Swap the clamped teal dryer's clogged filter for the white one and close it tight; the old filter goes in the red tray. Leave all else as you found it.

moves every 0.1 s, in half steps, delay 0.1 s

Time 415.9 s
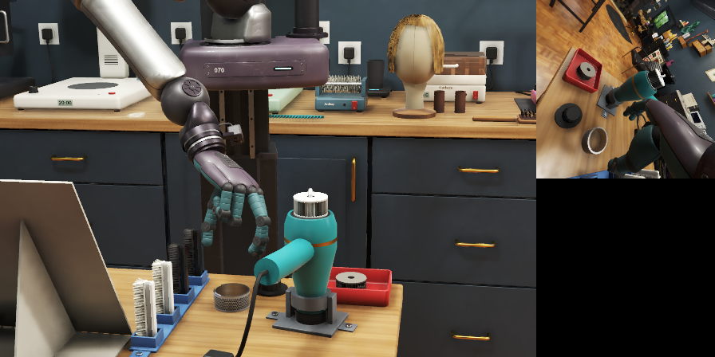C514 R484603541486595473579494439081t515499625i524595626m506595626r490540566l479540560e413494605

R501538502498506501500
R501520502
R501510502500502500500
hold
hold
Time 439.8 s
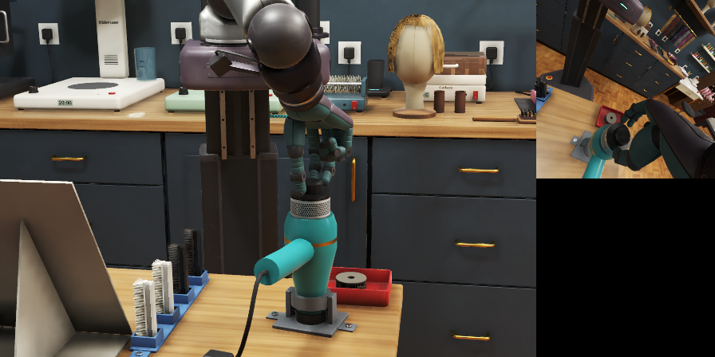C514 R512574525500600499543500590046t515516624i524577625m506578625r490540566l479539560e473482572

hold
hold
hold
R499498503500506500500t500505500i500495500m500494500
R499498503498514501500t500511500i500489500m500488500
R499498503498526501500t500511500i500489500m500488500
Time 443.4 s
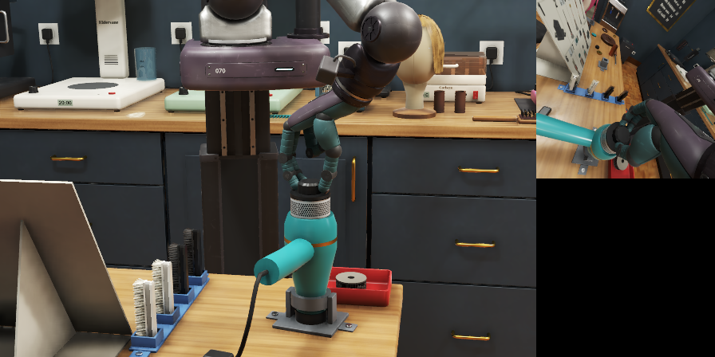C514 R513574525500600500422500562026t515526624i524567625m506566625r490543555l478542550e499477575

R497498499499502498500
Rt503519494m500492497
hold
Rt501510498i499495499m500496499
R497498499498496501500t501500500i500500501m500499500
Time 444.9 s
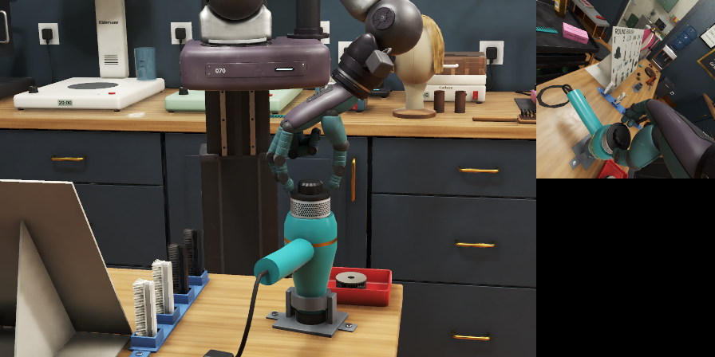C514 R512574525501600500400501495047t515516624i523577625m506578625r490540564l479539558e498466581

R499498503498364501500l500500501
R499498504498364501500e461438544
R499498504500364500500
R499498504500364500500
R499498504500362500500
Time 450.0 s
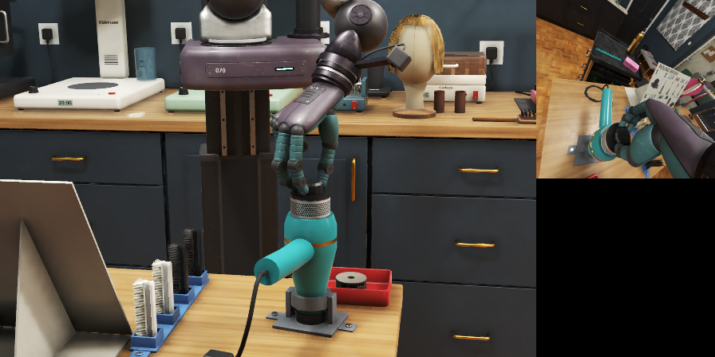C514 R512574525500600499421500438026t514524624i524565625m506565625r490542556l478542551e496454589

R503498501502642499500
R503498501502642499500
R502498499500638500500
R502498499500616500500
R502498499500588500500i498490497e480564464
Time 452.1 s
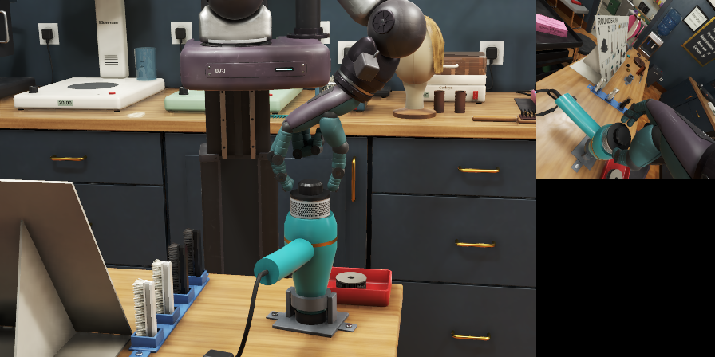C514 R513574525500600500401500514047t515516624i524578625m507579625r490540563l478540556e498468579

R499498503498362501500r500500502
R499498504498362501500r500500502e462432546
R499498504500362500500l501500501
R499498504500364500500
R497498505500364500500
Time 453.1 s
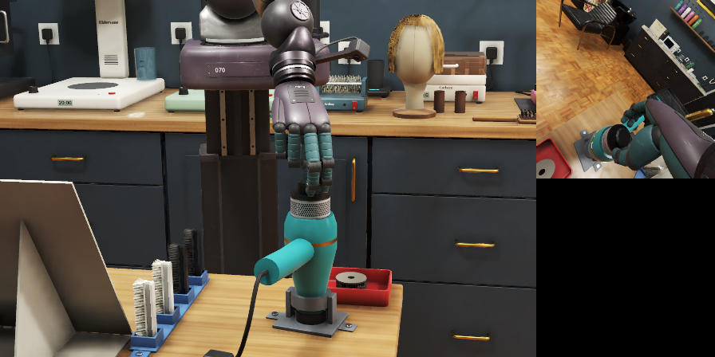C514 R513574525499600500523500403046t515516624i524577625m506577625r490540566l479539560e476449593

R491498499499364498500e411554476
R493496498499364498500e444560467
R495496497499364498500
R495498497499364498500
R495500497501364497500
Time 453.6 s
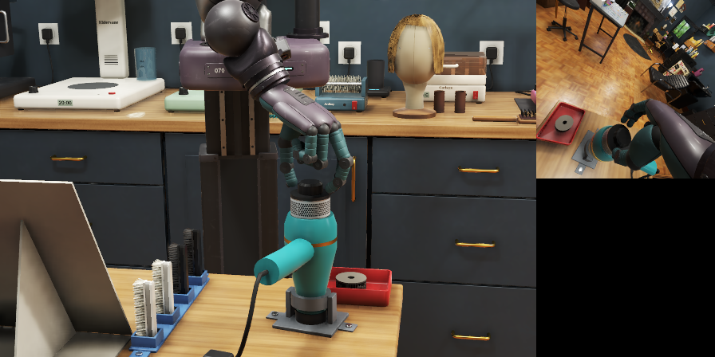C514 R513574526499600500593501464046t515516624i524577625m506577625r490540566l479539560e460459588

R495502497502364499500
R496502499502364499500e554588437
R496500499500364500500
R498500501500368500500
R500500500501388502500
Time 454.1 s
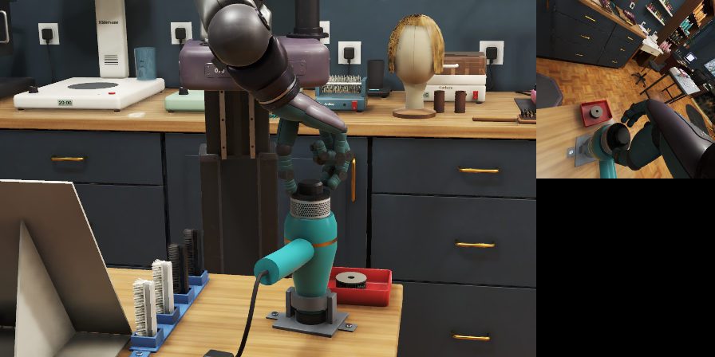C514 R513574525500600499587500549046t515516624i524577625m506577625r490540566l479539560e465475576

R500500500503414501500
R500498500503448501500
hold
hold
hold
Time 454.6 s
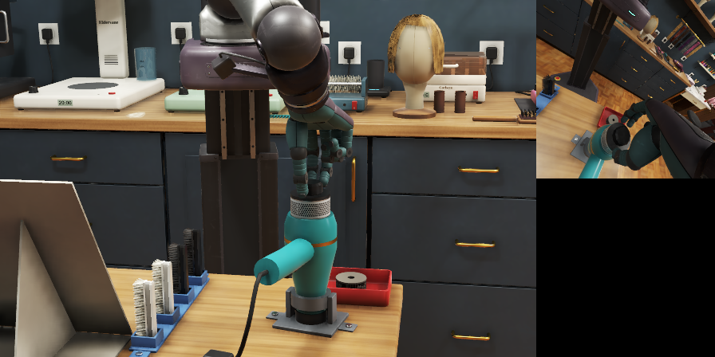C514 R512574525500600500538500593046t515516624i524577625m506577625r490540566l479539560e476484571

hold
R501500502500506500500t500506500i500494500m500494500
R501500502498514501500t500512500i500488500m500488500
R499500503498526501500t500512500i500488500m500488500
R497498503500540500500t500511500i500493500m500493500
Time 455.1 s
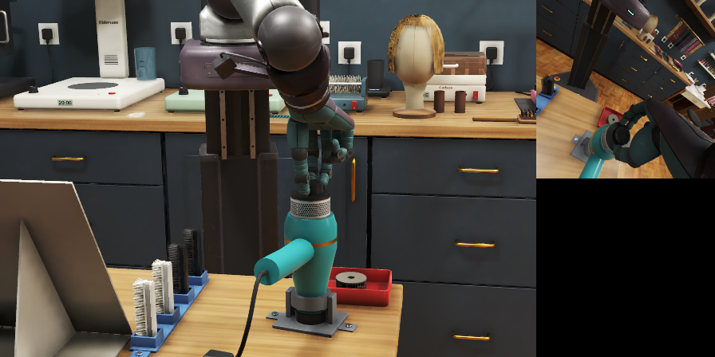C514 R513574525500600500541500591031t515523625i524569625m506569625r490540566l479539560e476484571

R497498503499560498500t500504498i499499499m500500499r500500499
R499498503499580498500t502511496i499496498m500497497r500500497l501501498
R499498503499606498500t504516495i498494498m500494497
R499498503499624498500t504517495i499493498m500493497r500500497l501500497
R499496503499638498500t504517495i499492498r500500497l500500497
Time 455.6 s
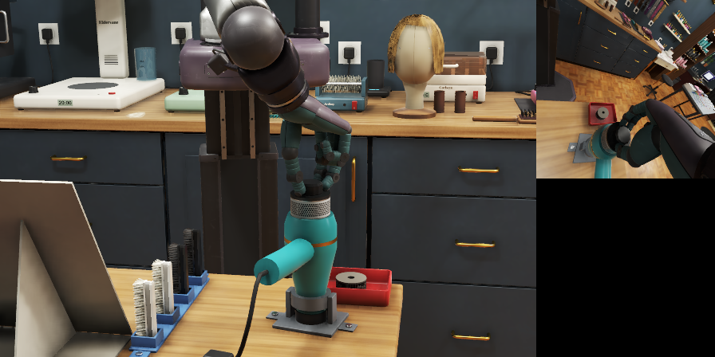C514 R513574525500600500580500559027t514525624i524567625m507567624r490540564l479540558e467478575

R499496504499642498500t503519495i499491498m499492498r500500497
R499496504499644498500r500500497l500500498e477416560
R499496504500644500500r500500497l500501498
R501496504500646500500
R499498504500646500500t504520495r500501497l500501498
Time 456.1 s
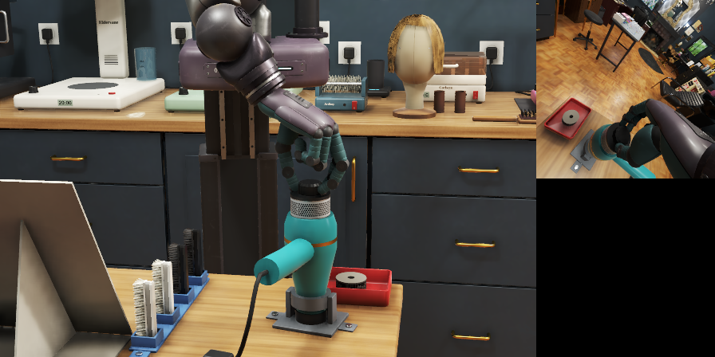C514 R512574525500600500594500465026t514525624i524566625m506566625r490540559l479540554e459461586

R501498504500644500500
R501498504500644500500
R501498504498644501500t505520495r499501499l500501498e631462515
R501496502498644501500
R501496502499644503500e620498500
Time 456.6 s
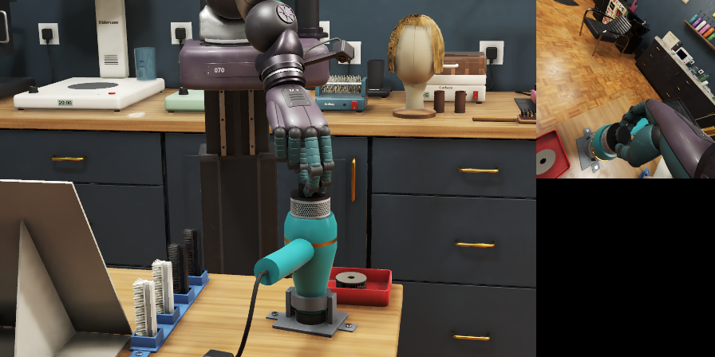C514 R512574525501600500519500402026t513524624i524566625m506565625r490541557l478541551e473450592

R501496502499644503500m500494498r500502499
R501498504501644502500
R503498503501644502500
R503498503503644501500
R503498503503640501500
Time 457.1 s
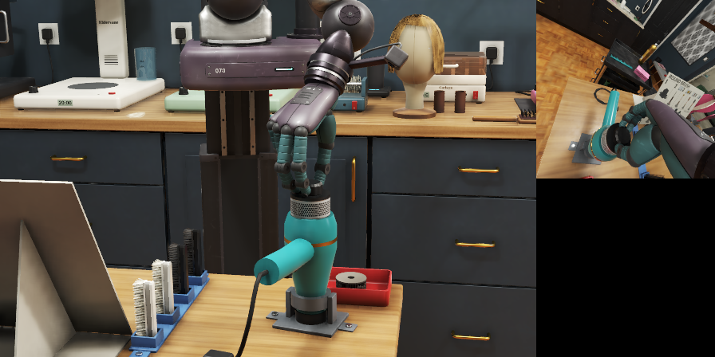C514 R512574525500600499427500432026t514524624i524566625m506565625r490543556l478542551e492453589

R503498503502618499500t506521494
R503498503500590500500
R503498503500554500500
R503496501500528500500
hold
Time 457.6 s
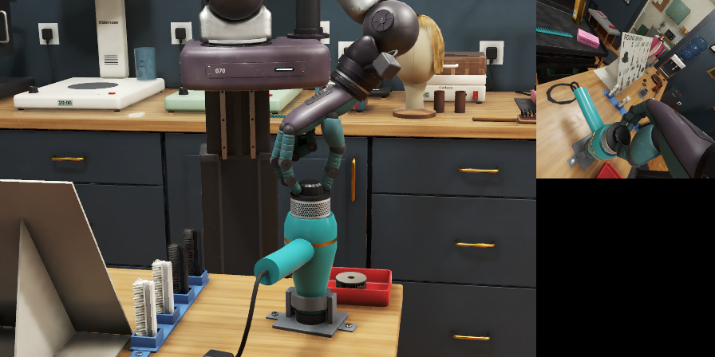C514 R512575525500600500400500494026t514526624i524567625m506566625r490543556l478542551e498464582

hold
hold
R500498500500510500500t507523493i498488497m500490496
R499498498500518500500t508534487i497482494m500484493l500500501
R499498498499526498500t508536485i497480493m500483492
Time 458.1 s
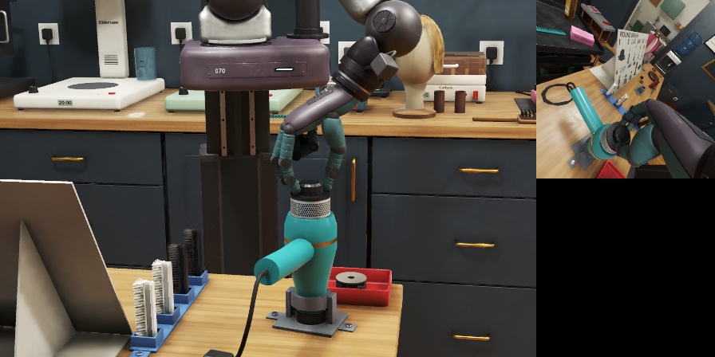C514 R513574526500600500400500499026t514526624i524568625m506567625r490543556l478542551e499465581

R497498499499528498500t508537484i497478493m499481492
R497498499499530498500
R497498499500530500500l501500500
R499498498500532500500
R500498500500532500500
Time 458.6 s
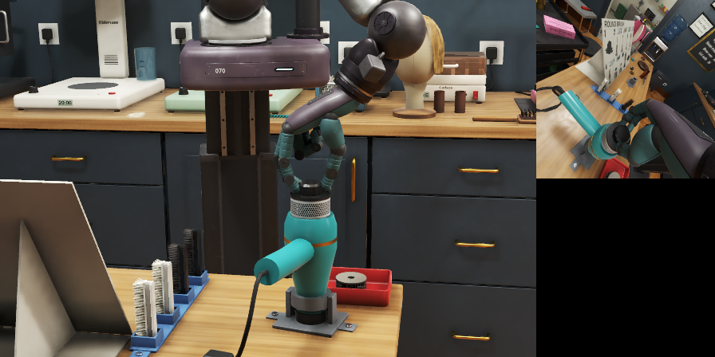C514 R513574525500600500402500518024t513527624i524567626m505565625r490543556l478542551e499468579

R498498501499530498500
R498498501499530498500
R498498501499530498500
R498498501500532500500t511537483i496478492
R498498501500532500500
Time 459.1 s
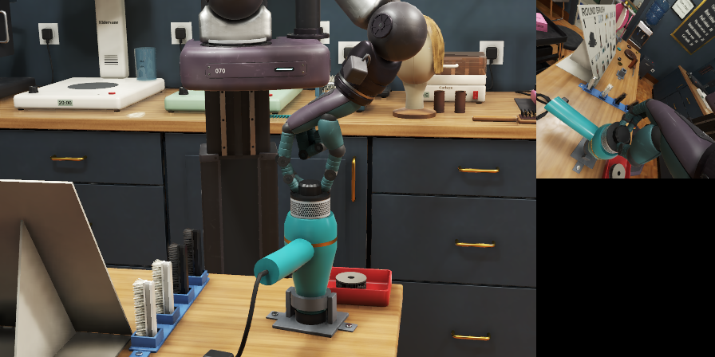C514 R513574525500600500407500537024t512527624i524567626m505566625r490543556l478542551e499472577

R498498501500530500500e505516494
R498498501499524498500
R498498501497518499500
R498498501499514498500
R498498501500512500500t513537484
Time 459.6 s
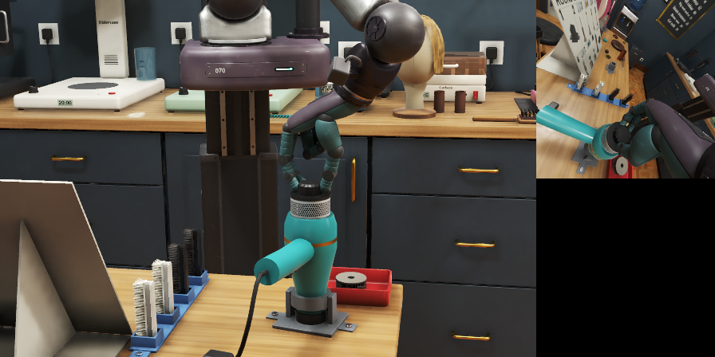C514 R513574525500600500416500554024t511527624i523567626m505566625r490543556l478542551e499475576

R498498501500512500500
R499498503500512500500
R499498503499512498500t514537483
R499498503500500500500
hold
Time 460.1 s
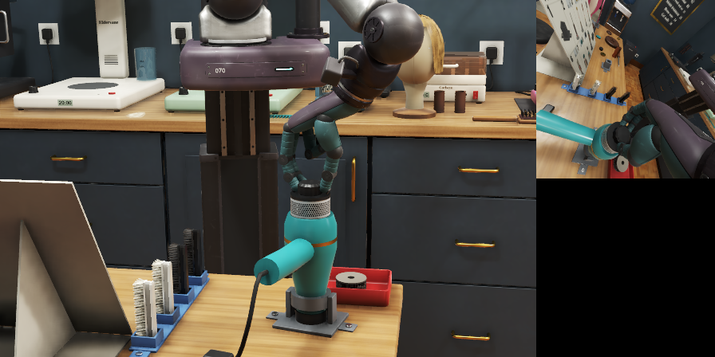C514 R513574525500600500419499559024t511527624i523567626m505566625r490543556l478542551e499476576

hold
hold
Rt514537483i497477491
hold
R496498501500514500500
R496498501500528500500
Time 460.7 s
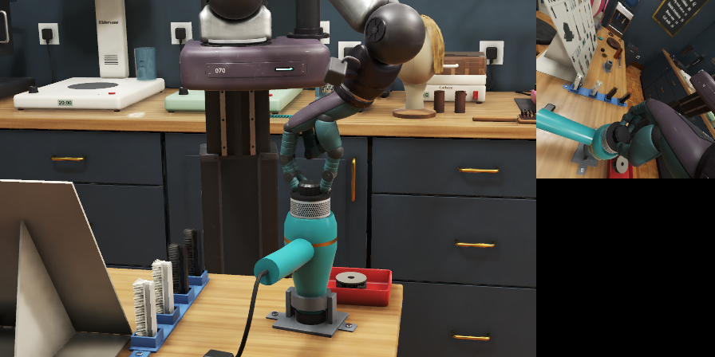C514 R513574525499600500418499557024t513527624i524567626m505565625r490543556l478542551e500476576

R498498501500530500500
hold
Rt515538483
hold
R496498501499504498500
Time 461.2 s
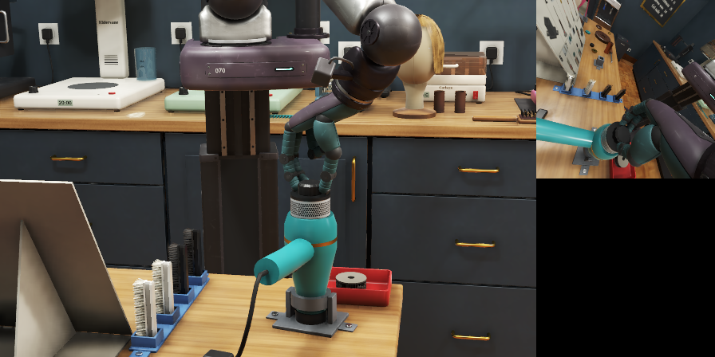C514 R513574525499600501426499567024t512527624i524567626m505565625r490543556l478542551e499478575

hold
hold
R498498501500516500500t517538483
R498498501500526500500e479522488
R496498501500526500500
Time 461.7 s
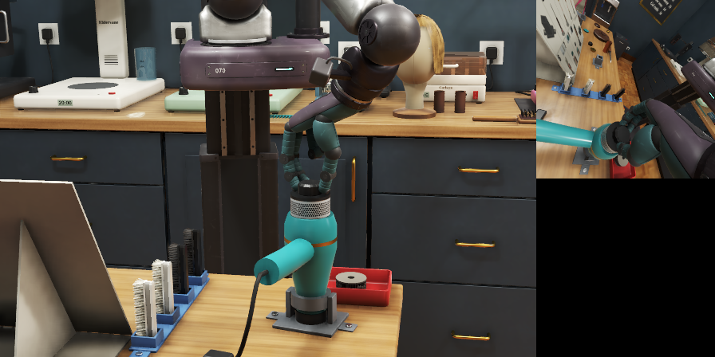C514 R513574525499600501428499570024t512527624i524567626m505565625r490543556l478542551e498478574

hold
Rt510537483
R499498503
Rt507537483
hold
Rt504520494i498488497m501491497
R499496503t501500500i500499500m500499500
Rt501498500i500502500m500502500
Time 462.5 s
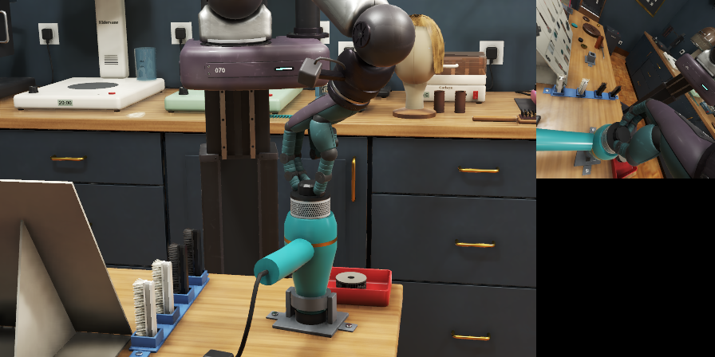C514 R513574525500600501434499575024t519527624i524567625m505566625r490543556l478542551e496481573

Rt501496500i500504500m499503500
R499486503t500490499i499510499m500510499r500499502l500499501
R499468503t498479499i500524499m500522499r500498505l500500503
R496442508t497482500i500519500m501519500r500499504l500499503
R493416517t497489500i500510500r500498506l501498506
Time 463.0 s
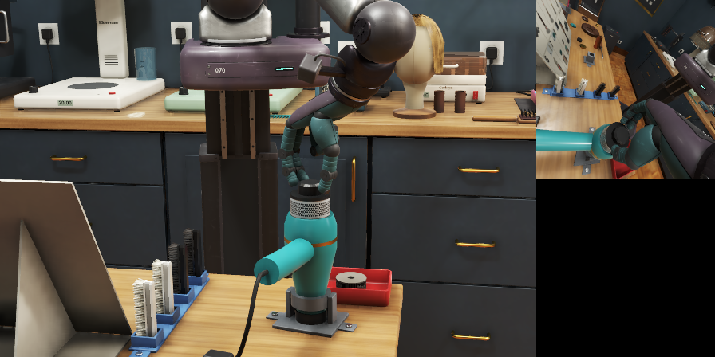C514 R513573525500600501435499576049t519515624i524579625m505578625r490542558l478541552e496480573

R489402537m501503500r500499505
R483406566t498500500r500499504l500500503
R479422586t499500500r500500502l500500502
R477442593r500500502
R480458584
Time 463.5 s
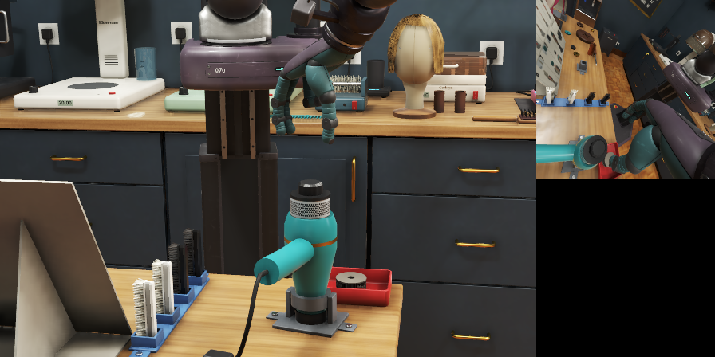C514 R511557532500600500435500576070t515504624i524590625m506589625r490541565l478540558e491464581

R482472571
R487482552
hold
hold
hold
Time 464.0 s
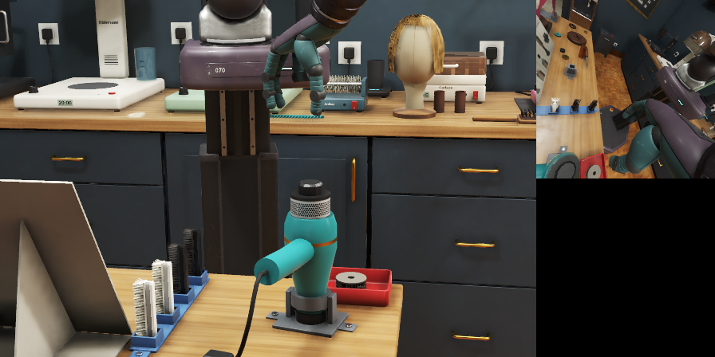C514 R508550547500600500435499576070t515504624i524590625m506589625r490541566l478539559e486453589

hold
hold
hold
hold
hold
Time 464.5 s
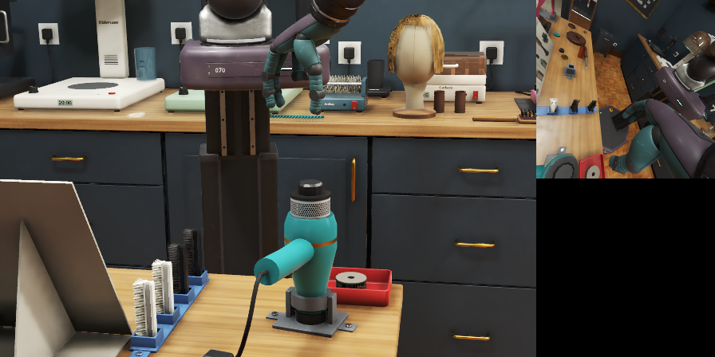C514 R508550547500600501435499576070t515504624i524590625m506589625r490541566l478539559e486452589

hold
hold
hold
hold
hold
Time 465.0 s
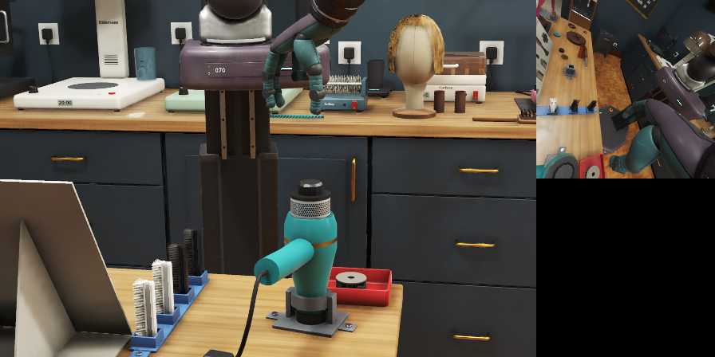C514 R508550547500600501435499576070t515504624i524590625m506589625r490541566l478539559e486452589

done
